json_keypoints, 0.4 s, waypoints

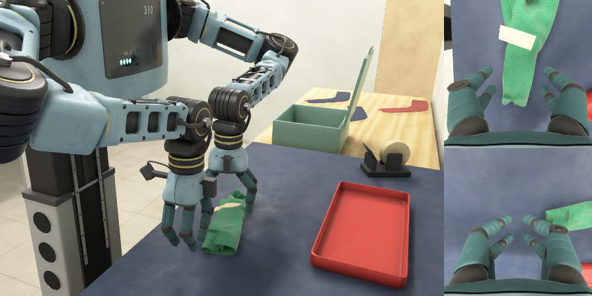R 312 -147 80, 0 0 -100, -2 100 0, 13, tips 19 -15 131, 19 15 131, -19 15 131, -19 -15 131. L 308 36 60, 0 0 -100, 94 34 0, 78, tips 18 47 131, 19 -47 131, -19 -47 131, -19 48 131. Base. Camera 623 -688 485, -39 85 -35, 91 42 1
{"right": {"points": [312.3, -147.0, 200.0, 312.3, -163.8, 80.0, 311.8, -130.3, 80.0], "thumb": [18.5, -14.9, 131.3], "index": [18.6, 14.8, 131.1], "middle": [-18.6, 15.5, 131.0], "ring": [-18.6, -15.5, 131.1]}, "left": {"points": [308.4, 36.3, 180.4, 354.0, 53.2, 60.3, 261.8, 19.7, 60.6], "thumb": [18.5, 46.8, 131.4], "index": [18.6, -47.5, 131.2], "middle": [-18.6, -47.1, 131.1], "ring": [-18.6, 47.6, 131.1]}, "base": [0.0, 0.0, 0.000]}

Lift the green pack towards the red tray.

{"right": {"points": [312.5, -147.1, 200.0, 312.4, -163.8, 79.9, 311.9, -130.2, 80.0], "thumb": [18.5, -14.7, 131.1], "index": [18.6, 14.4, 131.0], "middle": [-18.6, 15.5, 131.2], "ring": [-18.6, -15.6, 131.2]}, "left": {"points": [311.4, 27.5, 179.4, 358.6, 37.7, 59.1, 263.1, 16.1, 59.7], "thumb": [18.5, 46.7, 131.4], "index": [18.6, -48.0, 131.2], "middle": [-18.6, -46.7, 131.1], "ring": [-18.6, 47.8, 131.3]}, "base": [-0.1, 0.1, 0.000]}
